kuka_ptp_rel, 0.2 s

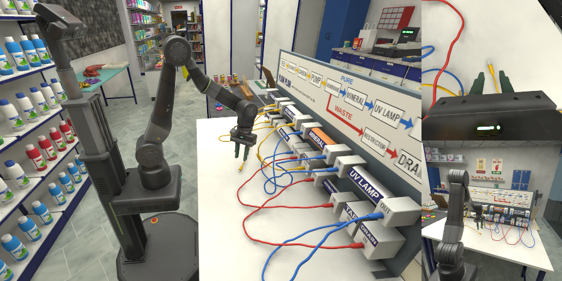R joints -12 30 97 -7 61 145, 475 -7 75, -11 -14 -98, -77 64 0, 33. Torso joints 387. Base. Camera 305 -789 635, 4 86 -51, 100 -7 -5

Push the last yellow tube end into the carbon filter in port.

PTP_REL {A1 -0.68, A2 1.23, A3 0.20, A4 -1.70, A5 -0.15, A6 -0.50}
